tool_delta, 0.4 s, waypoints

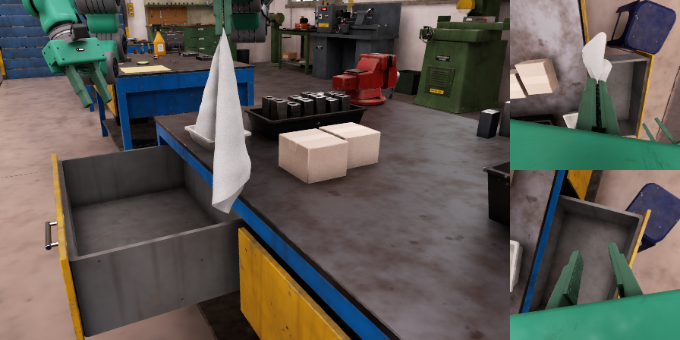R -336 176 869, 41 87 -28, -56 0 -83, 39. L -54 41 732, 0 100 -9, -99 -1 -11, 2. Base. Camera 603, 0 36 93, 100 1 0

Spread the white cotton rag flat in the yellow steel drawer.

R500500500500500500500 L467590486497505509502 B500500500
